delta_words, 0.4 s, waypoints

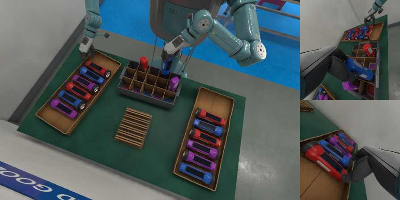R -342 782 584, -11 98 -17, -51 -21 -84, 30, tips 15 16 124, 15 78 125, 6 43 74. L 124 612 477, 1 100 6, 89 -4 45, 22, tips 16 -21 124, 15 -72 125, 7 -45 63. Base. Camera 1642, 4 93 38, 100 -5 0

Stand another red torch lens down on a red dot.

R down 4 near 1 open 1t500500500i500500500m500500500 L left 1 tipaway 0 close 15t501484496i502517496m500500501 B500500500
